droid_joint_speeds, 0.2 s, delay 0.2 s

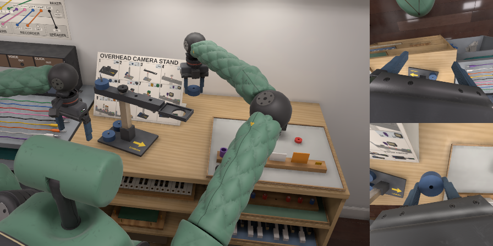R joints 117 10 -108 70 -61 88 20, 880 87 207, 0 -1 -100, 57 -82 1, 53. L joints 140 73 -100 141 129 -102 72, 393 301 237, 0 0 -100, 0 100 0, 110. Torso joints 472. Base. Camera -276 -446 966, 72 36 -59, 45 -89 2

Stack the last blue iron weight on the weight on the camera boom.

[0.13, -0.20, 0.11, -0.03, 0.12, 0.09, 0.24, 0.61, 0.00, 0.00, 0.00, 0.00, 0.00, 0.00, 0.00, 0.00, 0.001, 0.000, 0.000, 0.00]
